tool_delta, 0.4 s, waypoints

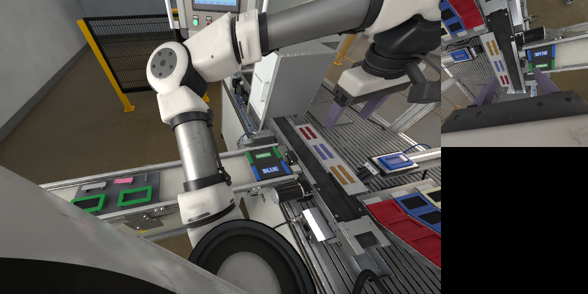R 296 231 282, 17 98 10, -96 19 -20, 76. Base. Head 22 50. Camera 552, 0 77 64, 100 0 0

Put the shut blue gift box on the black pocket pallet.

R507418566510495448500 B500500500
